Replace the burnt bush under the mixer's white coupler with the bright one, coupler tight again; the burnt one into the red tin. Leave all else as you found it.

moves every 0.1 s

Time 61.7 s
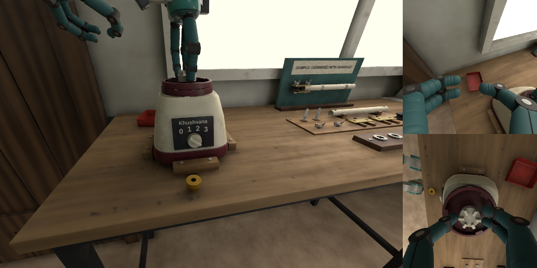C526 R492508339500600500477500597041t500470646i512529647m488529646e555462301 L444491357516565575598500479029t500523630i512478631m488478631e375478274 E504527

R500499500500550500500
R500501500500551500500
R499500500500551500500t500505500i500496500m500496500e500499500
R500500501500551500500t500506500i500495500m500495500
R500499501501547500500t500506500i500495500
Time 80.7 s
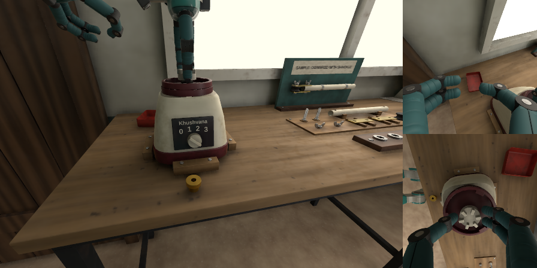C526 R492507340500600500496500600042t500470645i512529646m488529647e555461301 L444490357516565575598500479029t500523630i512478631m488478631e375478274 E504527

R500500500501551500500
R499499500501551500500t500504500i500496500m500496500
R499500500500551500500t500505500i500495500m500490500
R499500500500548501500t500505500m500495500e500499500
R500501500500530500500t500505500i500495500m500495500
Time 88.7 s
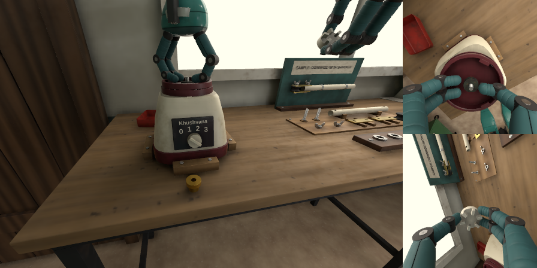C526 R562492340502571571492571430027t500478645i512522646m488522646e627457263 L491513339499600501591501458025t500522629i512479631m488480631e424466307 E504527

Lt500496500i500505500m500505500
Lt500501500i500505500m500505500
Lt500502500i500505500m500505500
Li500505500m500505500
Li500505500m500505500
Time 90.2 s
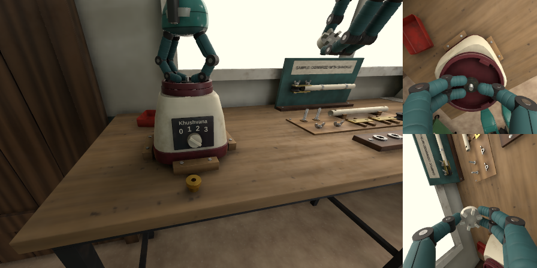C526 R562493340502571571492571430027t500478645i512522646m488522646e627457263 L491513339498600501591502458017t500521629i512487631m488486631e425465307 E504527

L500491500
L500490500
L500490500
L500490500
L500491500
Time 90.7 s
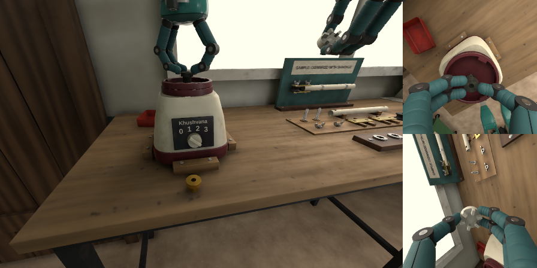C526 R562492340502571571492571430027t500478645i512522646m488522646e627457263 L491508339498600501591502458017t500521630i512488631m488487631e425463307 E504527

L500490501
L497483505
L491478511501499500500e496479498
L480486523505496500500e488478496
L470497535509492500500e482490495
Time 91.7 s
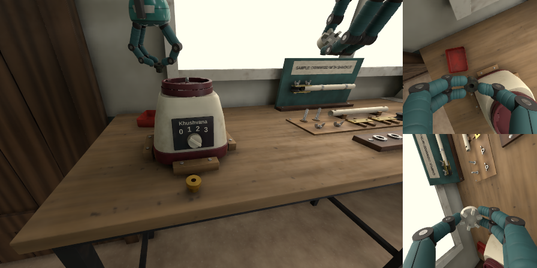C526 R562493340502571571492571430027t500478645i512522646m488522646e627457263 L469507366499597525598506480017t500521630i512488631m488487631e412460304 E504527

L481543521513489497500
L487546515514490496500
L490546511513491495500
L493537507510492495500
L496525504508494496500i500503499
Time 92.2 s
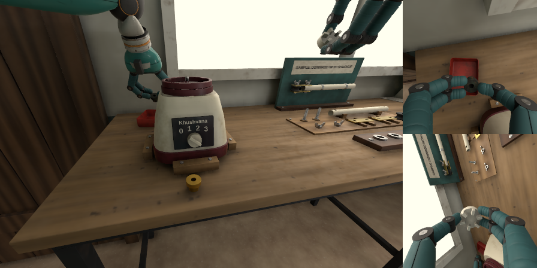C526 R562492340502571571492571430027t500478645i512522646m488522646e627457263 L461530374499589546600502500017t500521630i512488630m488487631e404474300 E504527

L498513502
hold
hold
hold
L499509498e499501499
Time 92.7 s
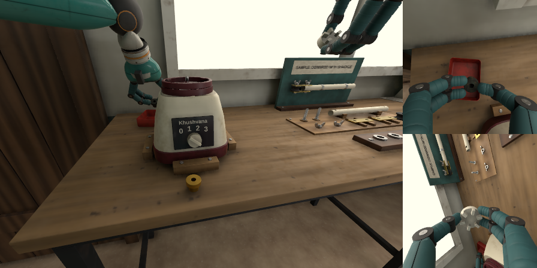C526 R562492340502571571492571430027t500478645i512522646m488522646e627457263 L460533375499587550600500502017t500521630i512488631m488487631e403476299 E504527

L498518497e499505498
L498519498e499508498
L499517499e500508499
L499515499
L500512500t500496498i500502499m500503498
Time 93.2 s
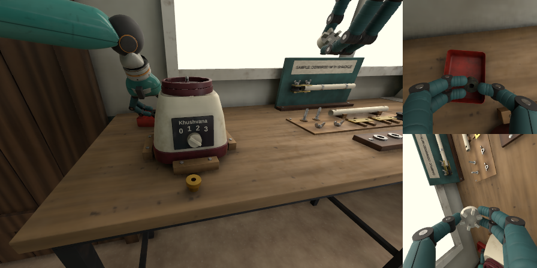C526 R562492340502571571492571430027t500478645i512522646m488522646e627457263 L460543374499587550600500502017t500521630i512488631m488487631e403480298 E504527

L500508500t500499500i500501500m500501500
Ri500481493 Lt500501500i500499500m500499500
Lt500502500i500498500m500498500
Lt500504500i500496500m500496500
Lt500504500i500491500m500492500
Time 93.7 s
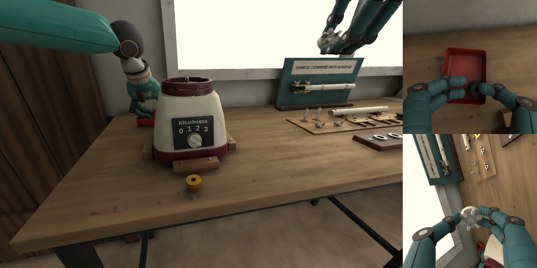C526 R562492340502571571492571430027t500477645i512522646m488522646e627457263 L460544374499587550600500502022t500523630i512485631m488484631e403481298 E504527

Lt500501500
hold
Lt500499500
L500498500
L500487500
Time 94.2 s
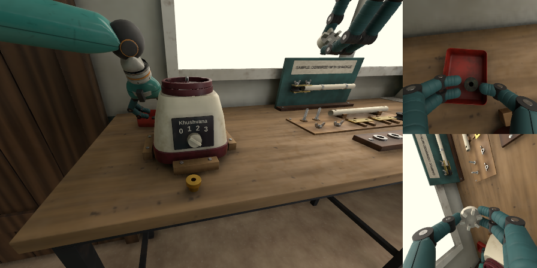C526 R562492340502571571492571430027t500477645i512522646m488522646e627457263 L460543374499587550600500502028t500524630i512478631m488478631e403481298 E504527

L498475499
L491470491
L482472482500501501500e476480489
L473479474499507504500e468478482
L470488467497515508500
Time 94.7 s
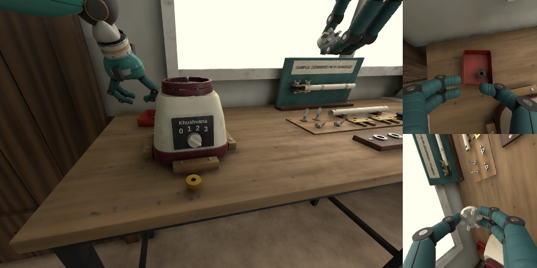C526 R562492340502571571492571430027t500477645i512522646m488522646e627457263 L451530365499587549600504495028t500524630i512478631m488478631e393472293 E504527

L474495461494527514500
L482496457491537519500
L492496454491543520500
L502498452491544519500
L509499452490545517500e496486495
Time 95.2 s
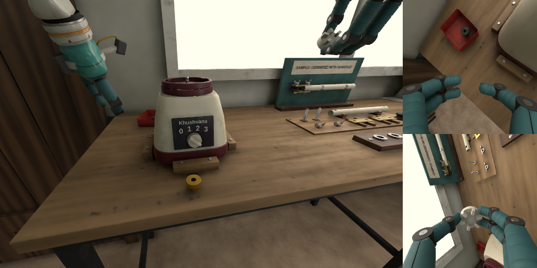C526 R562492340502571571492571430027t500477645i512522646m488522646e627457263 L446528340500593536565528429028t500524630i512478631m488478631e381463283 E504527

L514500454490545516500e499488499
L516500455491546514500e503492502
L518500455491547513500e504494504
L519500455491546511500
L522501457491546509500
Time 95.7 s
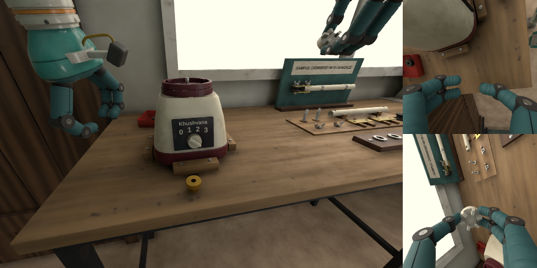C526 R562493340502571571492571430027t500477645i512522646m488522646e627457263 L455528315501598520480520404028t500524630i512478631m488478631e383459284 E504527

L527503460491547508500
L532503466492547506500
L539505474492548504500e535506527
L544507484492546503500e541507529
L547508493494535502500e546510528
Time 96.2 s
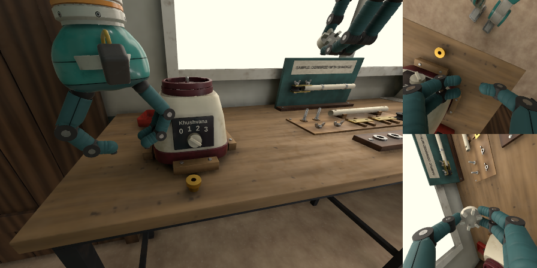C526 R562492340502570571492571430027t500477645i512522646m488522646e626457263 L476531301501600504412503453028t500524630i512478631m488478631e398462297 E504527

L547508500496523501500
L544510502498512500500
L539510503
L527513502
L513514502
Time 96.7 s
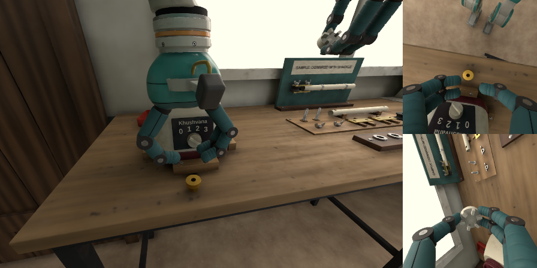C526 R562492340502571571491571430027t500477645i512522646m488522646e626457263 L495537302501600501405501467028t500524630i512478631m488478631e420468306 E504527

L504510501
hold
hold
hold
L501509501
L501518502
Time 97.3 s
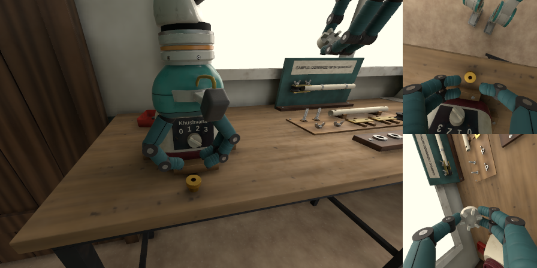C526 R562492340502571571492571430027t500477645i512522646m488522646e626457263 L496540302501600501406502467028t500524630i512478631m488478631e421471306 E504527

L500519501
L500514501
L500511500
L500510500
L500506500
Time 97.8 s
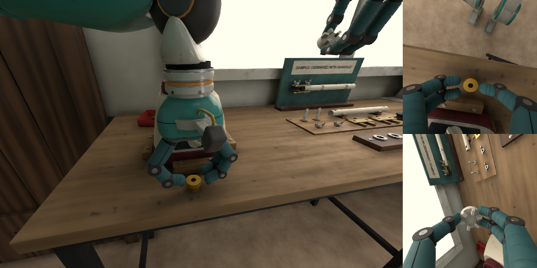C526 R562492340502571571492571430027t500477645i512522646m488522646e627457263 L496548303501600501406502467028t500524630i512478631m488478631e422476306 E504527

hold
hold
Lt500494500i500505500m500505500
hold
Li500505500m500505500
Lt500497500i500505500m500505500
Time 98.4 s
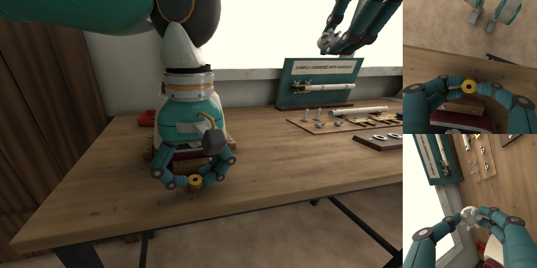C526 R562492340502571571492571430027t500477645i512522646m488522646e627457263 L496548302502600501406502467019t500519630i512483631m488482631e422476306 E504527

Lt500502500i500505500m500501500
Li500505500
Lt500499499i500501499m500502499
Lt500496497i500501498m500503498
Lt500496499i500500499
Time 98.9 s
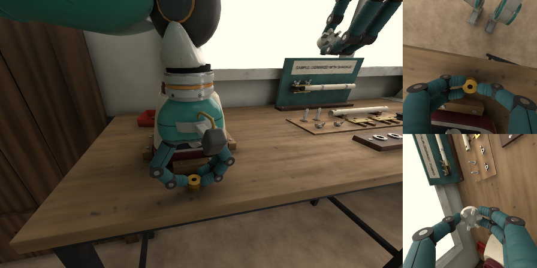C526 R562492340502571571492571430027t500477645i512522646m488522646e627457263 L496548302501600501406502467017t500519629i512486631m488484631e422476306 E504527

Lm500502499
Li500502499m500503499
Lt500497499
Lm500504499
L500498500
Rt500521492i500481492 L500494500
L500486500t500496498i500503499e499488501
L500476500m500505498
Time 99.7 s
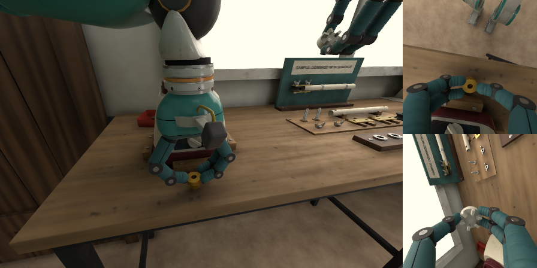C526 R562493340502571571492571430027t500477645i512521646m488522646e627457263 L496545302502600501406502467017t500519630i512486631m488484631e422474306 E504527

L500465501
Rt500523491 L500455501499500500500
L500448501t500495498
L500446501500498500500
L500446504500496500500i500503498m500505497e500467498
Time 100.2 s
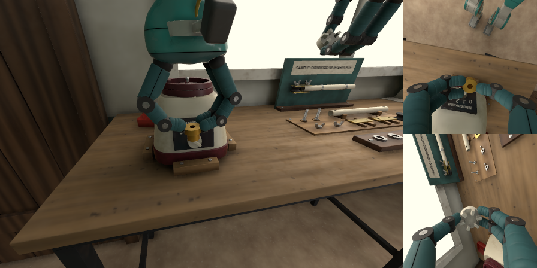C526 R562493340502571571492571430027t500477645i512521645m488522646e627457263 L496521303502600501406502466017t500519630i512486631m488484631e420460306 E504527

L499447510500495500500e501469497
L498455521500495501500e499477497
L496467535500495501500e499483497
L494481546500495500500
L493493552500495500500
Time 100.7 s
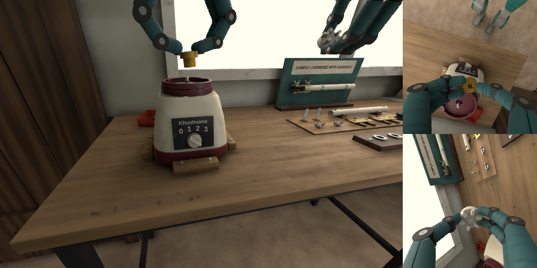C526 R562492340502570571492571430027t500477645i512521645m488522646e626457263 L494499317502600501410502457017t500519630i512486630m488484631e420448305 E504527

L493501551500495500500
L494504547500495500500
L496508535501495500500
L498513520501496500500
L499512509501497500500
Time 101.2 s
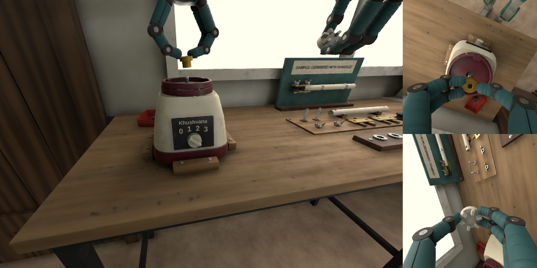C526 R562492340502571571492571430027t500477645i512521645m488522646e626457263 L491502338502600500414501449017t500519630i512486630m488484631e423452306 E504527

L500506503
hold
hold
hold
L500503498
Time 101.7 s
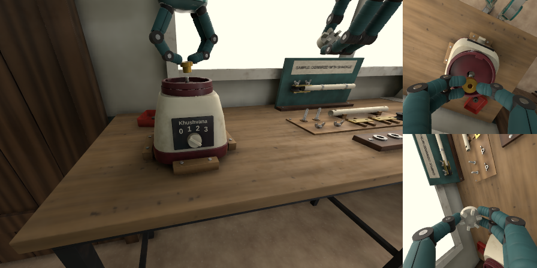C526 R562492340502571571492571430027t500477645i512521645m488522646e626457263 L491504339502600501414502448017t500519630i512486630m488484631e423453306 E504527

L500506496
L500507497
L500507499e500499500
L500508501
L501509501
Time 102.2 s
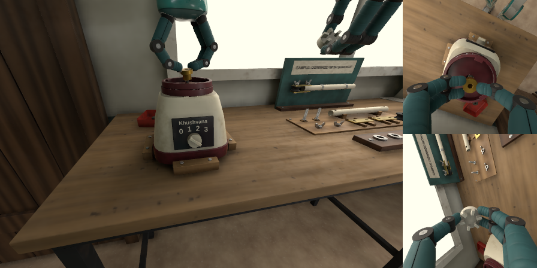C526 R562492340502571571492571430027t500477645i512521645m488522646e627457263 L491508338502600501414502448016t500519630i512486630m488484631e423454306 E504527

L501511501
L501513501
L501515500
L501509500t500496498i500502500m500505498
L501504500t500499499i500501500m500501499
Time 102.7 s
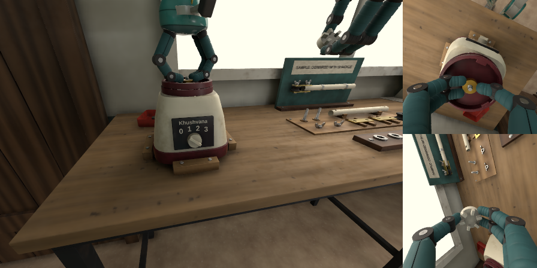C526 R562493340502571571492571430027t500477645i512521645m488522646e627457263 L492513338502600501414502448016t500519630i512486630m488484631e423457307 E504527

Lt500501500i500499500m500499500
L500501500t500502500i500497500m500497500
L500501500t500503500i500495500m500495501
Lt500503500
Lm500496501
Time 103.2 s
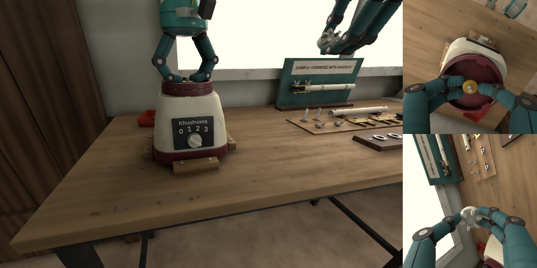C526 R562492340502571571492571430027t500477645i512521645m488522646e627457263 L492513338502600501414502448022t500522630i512483630m488482630e423457307 E504527

Lm500497501
Lm500497500
hold
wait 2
R492500500498499499500 L500492500
R483501500496497497500 L500482500
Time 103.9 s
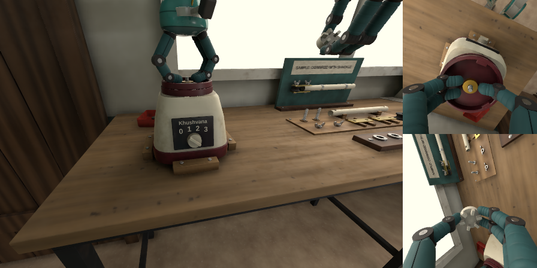C526 R561493340502571570492570429027t500477645i512521645m488522646e626457265 L492512338501600501414502448025t500522629i512482630m488478631e423456307 E504527

R474501501493493494500 L499472501i500498500m500501500
R468502501490490492500 L495468501t500503500i500494500m500498500
R463502501488489491500 L482472503502500500500t500511500i500486501m500489501
R460502501488488491500 L467480505505500499500t500514506i500479512m500481512
R457502501488488492500 L458487506510500498500t500521515i500476516m500477516e455492483
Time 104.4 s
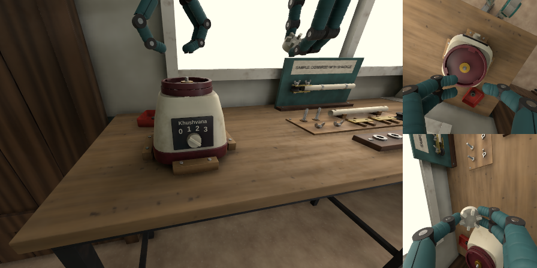C526 R543494340501583556515555418027t500477645i512521645m488522646e611457281 L484498340502600505414504448045t500531631i512469634m488469634e416450304 E504527

R458502500488488493500 L455493506515500497500t500525514i500477512m500477512e448494477
R459502500488487493500 L454496506518500497500t500528509i500475505m500475505e447496472
R459502501488487494500 L455497506519500497500t500525504i500477502m500477502
R458502501488487495500 L455496506519500496500t500517501
R458503501489486495500 L455497505518500496500t500511499i500489499m500489499
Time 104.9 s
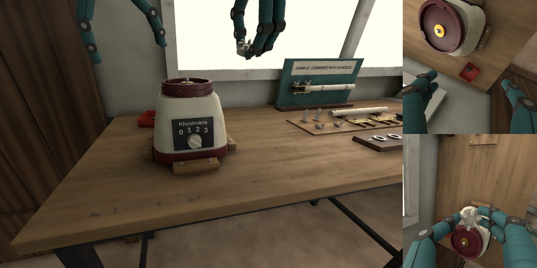C526 R520496340501594535541532415027t500477645i512521645m488522646e588455295 L459496344508593537415526453121t500570647i512431647m488431647e388449288 E504527

R459502501489486496500 L455496506518500497500
R459502501488486497500 L456497506518499497500i500497500
R461503501489486497500 L462498505518499496500
R463505501489486498500 L469498504518500496500t500501500m500499500
R471508502489486499500 L479499502514500497500
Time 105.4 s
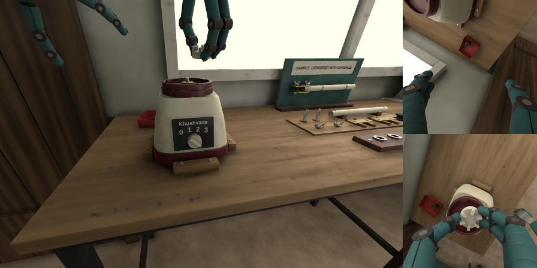C526 R498498340500599514565510425027t500477645i512521645m488522646e564455301 L438493347513574566418546465126t500575645i512426647m488426646e370448264 E504527

R479511502489486499500 L488499501510500498500
R489513501492490500500 L495500501
R497514501495494500500 L499501500502500500500
R500510501498497500500 L500500500
hold
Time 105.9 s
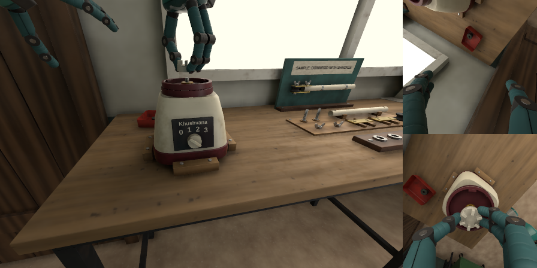C526 R492504340500600500576500436027t500477645i512521645m488522646e554458301 L434493348514567573419550470126t500575645i512426647m488426646e368447258 E504527

hold
hold
R500504500500500497500
R500508500500500494500
R499508500
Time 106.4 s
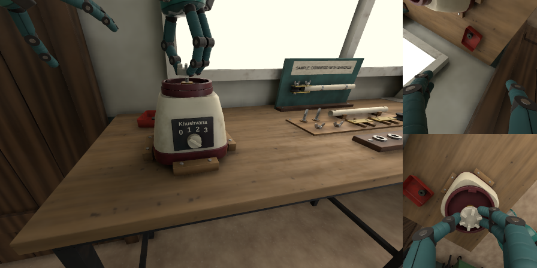C526 R492506340504600500577497436027t500477645i512521645m488522646e552459301 L434493348514567573419550470126t500575645i512426647m488426646e368447258 E504527

R500505500
R501504500
R500504500
hold
hold
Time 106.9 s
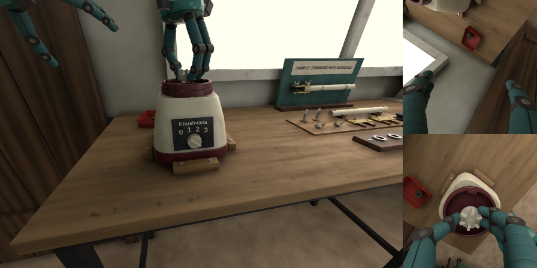C526 R492508340505600501576496436027t500477645i512521645m488522646e552460301 L434493348514567573419550470126t500575645i512426647m488426646e368447258 E504527

hold
R500501500500523500500e497498501
R500501500500546500500
R500501500500554500500
R500501500500555500500
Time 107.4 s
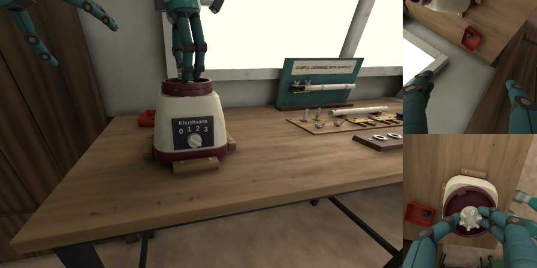C526 R492508340505600498532496405027t500477645i512521645m488522646e551460301 L434493348514567573419550470126t500575645i512426647m488426646e368447258 E504527

R500501500500554500500e501500500
R500501500500554500500
R500501500500555500500
R500501500500555500500
R500501500500555500500e507501500
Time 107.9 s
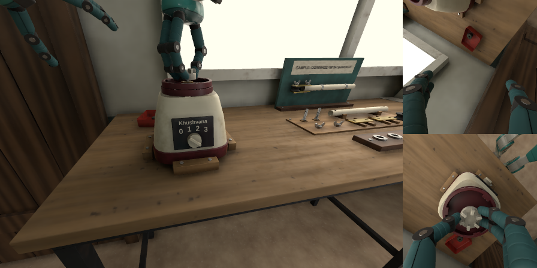C526 R492508340500600494435496424027t500477645i512521645m488522646e552461301 L434493348514567573419550470126t500575645i512426647m488426646e368447258 E504527

R500501500500555500500
R500501500500555500500
R500501500500555500500
R500501499500555500500e509500500
R500501500500555500500
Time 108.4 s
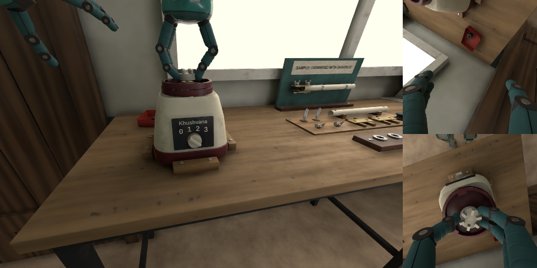C526 R492508339495600496402496517027t500477645i512521645m488522646e557461301 L434493348514567573419550470126t500575645i512426647m488426646e368447258 E504527

R500501500500554500500
R500501500500555500500t500524490
R500501500500555500500
R500501500500555500500e503498500
R500501500500555500500
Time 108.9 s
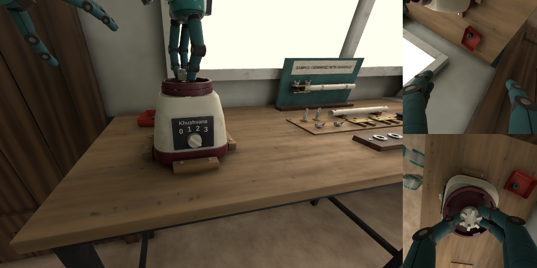C526 R492508339494600502464496593027t500477645i512521645m488522646e559462301 L434493348514567573419550470126t500575645i512426647m488426646e368447258 E504527

R500500500500555500500
R500501500500555500500
R500501500500555500500
R500500500500555500500e495497500
R500500500500555500500
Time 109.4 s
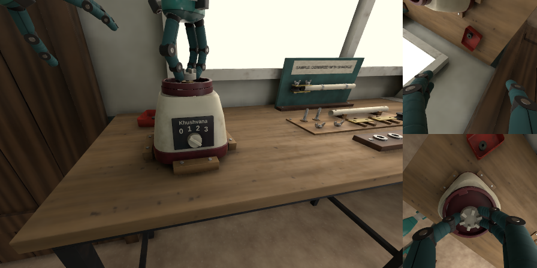C526 R492508339499600506562496579027t500477645i512521645m488522646e557461301 L434493348514567573419550470126t500575645i512426647m488426646e368447258 E504527

R500501500501555500500
R500501500500555500500t500519493i500485495m500485495
R500500500500555500500t500506498i500495499m500495499e492499500
R500500500500551500500t500499500i500501500m500501500
R500501500500531500500t500498500i500502500m500502500
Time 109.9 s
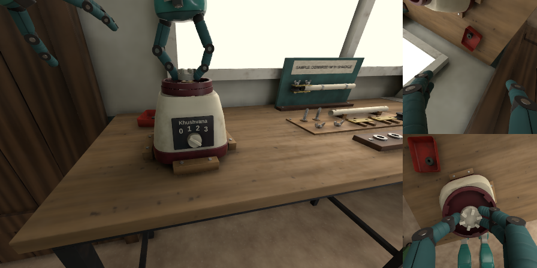C526 R492508340504600504599496489030t500476645i512522646m488523646e553461301 L434493348514567573419550470126t500575645i512426647m488426646e368447258 E504527

R500501500500511500500t500497500i500503500m500503500
Rt500497500i500504500m500504500
Rt500497500
Rm500503500
R500500500500496500500t500498500i500502500
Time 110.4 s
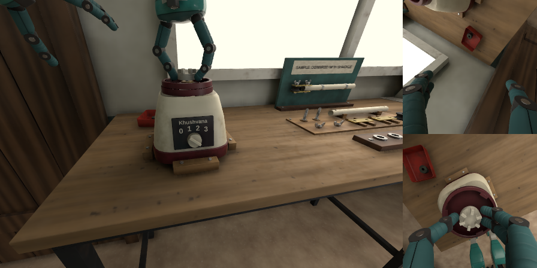C526 R492508340505600503598496479038t500472645i512527646m488527646e553461301 L434492348514567573419550470126t500575645i512426647m488426646e368447258 E504527

R500500500500478500500
R500499499499459501500i500501501m500501500
R500499499499451501500i500501501e507497500
R501500500499449500500
R500500500499448500500
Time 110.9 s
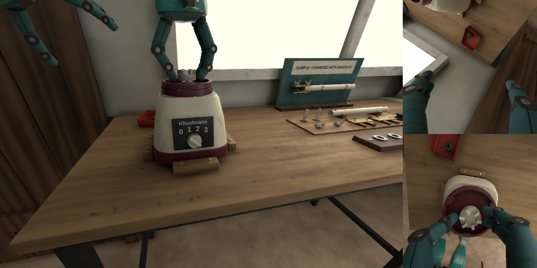C526 R492508339501600505588497548041t500470645i512529647m488529646e555461301 L434493348514567573419550470126t500575645i512426647m488426646e368447258 E504527

R500501499499449500500
R501499500499449500500
R501499500499449500500
R501499500499449499500e501496500
R501500500499448499500
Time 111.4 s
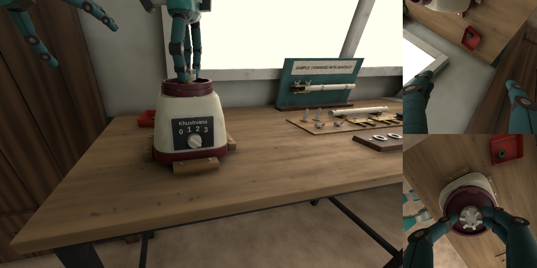C526 R492508339498600502510498599041t500470645i512529647m488529646e557461301 L434493348514567573419550470126t500575645i512426647m488426646e368447258 E504527

R500499500499448499500
R500500500499449499500
R500500500500449499500
R500500501500448499500e498496500
R500500501500448499500
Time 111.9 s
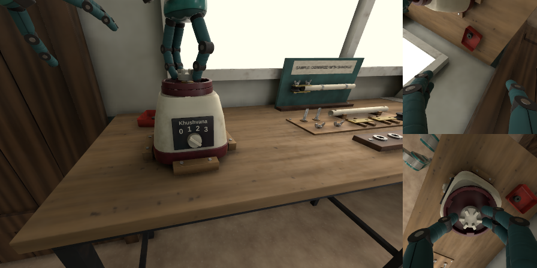C526 R492508339499600500423499564041t500470645i512529647m488529646e556460301 L434493348514567573419550470126t500575645i512426647m488426646e368447258 E504527

R501499501500449499500
R500499500500449499500
R500500500500449500500
R500500500500448500500e500498500
R500500500500448500500
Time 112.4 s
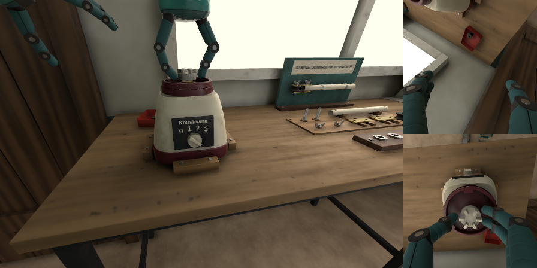C526 R492507340500600500404500473041t500470645i512529647m488529646e555460301 L434493348514567573419550470126t500575645i512426647m488426646e368447258 E504527

R499500500500448500500
R499501501500449500500
R500500501500449500500e499497500
R500500500500449500500
R500499500500449500500
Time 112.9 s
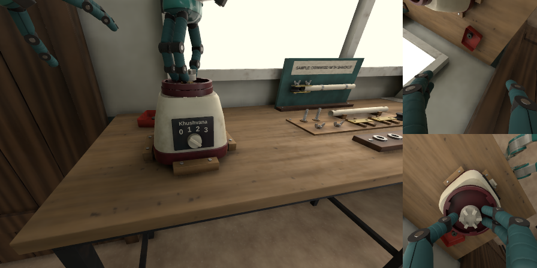C526 R492508340500600500468500405041t500470645i512529647m488529646e555460301 L434493348514567573419550470126t500575645i512426647m488426646e368447258 E504527

R500500500500448500500t500504500i500495500m500496500
R499500500500448500500
R499501500500452500500t500505500i500495500m500496500
R500500500500470500500t500504500i500495500m500496500e500497500
Rt500502500i500495500m500496500
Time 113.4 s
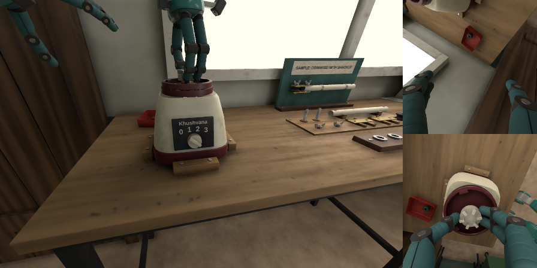C526 R492508340500600500550500413033t500474645i512524647m488524646e555460301 L434493348514567573419550470126t500575645i512426647m488426646e368447258 E504527

Rt500499500i500499500m500496500
R500500500t500511496i500491497m500493498
R500500500500503500500t500523491i500483494m500485495
R500500500500521500500t500531486i500477491m500479492
R500499500500541500500t500529487
